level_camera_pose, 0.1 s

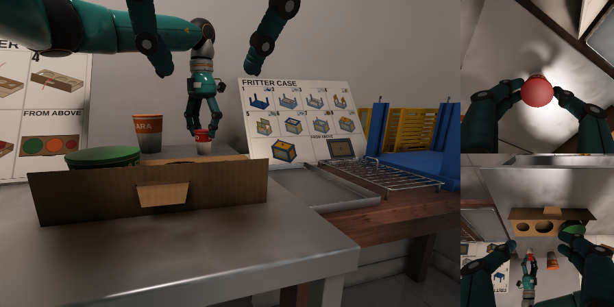R -17 -43 205, -16 87 48, -95 -1 -30, 66, tips 0 -42 146, 12 41 147, -12 41 147. L -72 72 566, 0 100 0, 71 0 -70, 44, tips 0 32 145, 12 -28 147, -12 -29 147. Base. Head 34 13. Camera 135, 0 23 97, 100 0 0
R496489301484587548405499470066t500500500i500500500m500500500 L482518391500600500571500430044t500500500i500500500m500500500 B500500500 E500500

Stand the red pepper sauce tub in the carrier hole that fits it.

L482518391500600500571500430028t500495499i500502499m500503499
